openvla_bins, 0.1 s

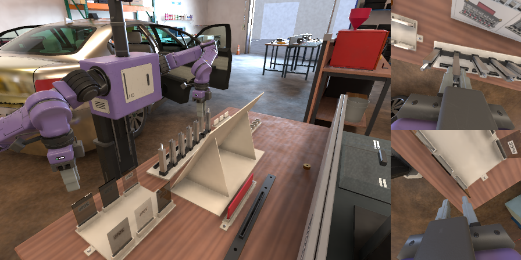R -336 142 584, 0 89 45, 43 40 -81, 30. L 29 -81 1043, 1 89 45, -47 40 -79, 17. Base. Camera 537, -1 -89 -45

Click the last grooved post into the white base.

128 128 128 128 128 128 82 131 130 127 128 128 128 0 128 128 128
